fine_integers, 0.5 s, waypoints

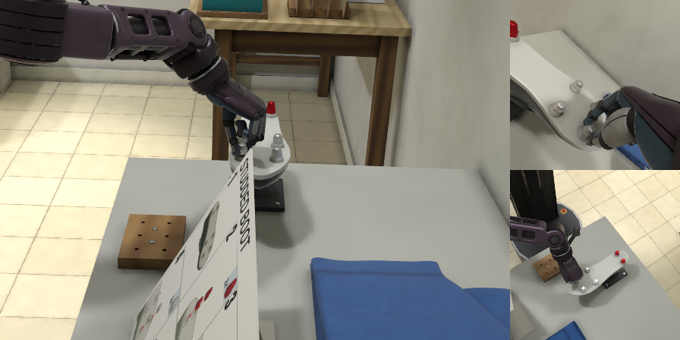R 585 -142 970, 0 0 -100, 100 0 0, 0, tips 5 30 105, 21 46 106, 5 38 58, -8 34 53, -18 33 48. Base. Camera 583 -1344 1499, 2 90 -43, 100 0 4
58542,-14175,96997,22219,22197,1,0,546,2956,10504,2115,4612,10556,507,3793,5849,-805,3354,5322,-1790,3325,4815,0,0,0

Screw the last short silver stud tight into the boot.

58550,-14182,96972,22117,22318,-24,0,1773,4243,9918,1688,3535,10136,507,3786,5765,-807,3354,5325,-1771,3326,4827,-19,-10,-1
